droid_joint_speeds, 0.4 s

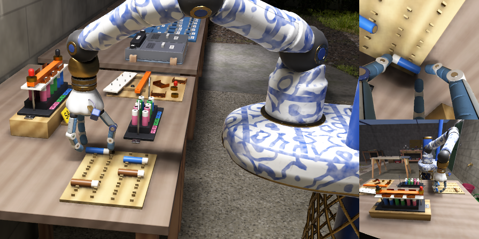R joints -43 62 -55 91 57 58 -30, 569 68 37, 0 -2 -100, 100 1 0, 53, tips 0 -62 147, 18 10 147, -18 10 147. Torso joints 590. Base. Camera 269 1100 557, 6 -92 -39, -99 -9 5

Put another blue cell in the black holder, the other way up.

[0.25, 0.24, 0.04, -0.59, -0.30, 0.73, 0.32, 0.63, 0.000, 0.003, 0.000, 0.000, 0.000, 0.000, 0.000, 0.000, 0.000, 0.001, 0.000, 0.000, 0.000]
